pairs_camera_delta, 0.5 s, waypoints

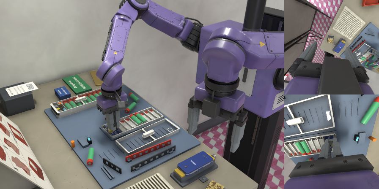R -102 107 1093, 0 86 51, -82 29 -50, 13. L 162 95 703, 0 86 51, -80 -31 52, 94. Base. Camera 1505, 0 -86 -51

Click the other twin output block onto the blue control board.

R: position x=+0 y=+6 z=+4 rotation rx=+0.0 ry=+0.1 rz=+0.1 grip=-13 | L: position x=+0 y=+0 z=+0 rotation rx=-0.4 ry=+0.3 rz=+0.2 | base forward=+0 left=+0 turn_left=+0.0
